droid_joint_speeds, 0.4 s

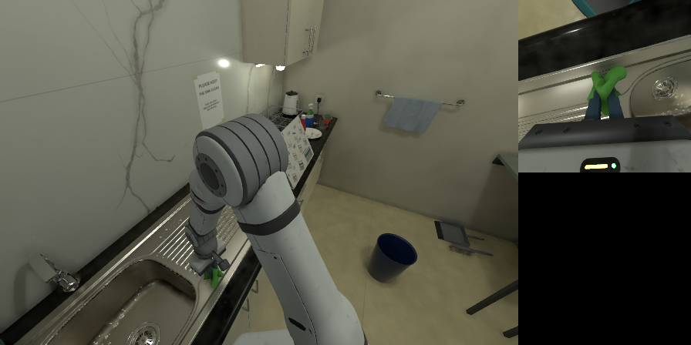R joints -42 28 127 1 24 -6, 363 277 950, 0 1 -100, -75 66 0, 11. Torso joints 589. Base. Camera 10 143 1634, 79 -6 -60, -8 -100 0

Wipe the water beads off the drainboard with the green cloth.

[0.00, 0.29, -0.01, 0.01, -0.28, -0.01, 0.95, 0.000, 0.000, 0.000, 0.000]
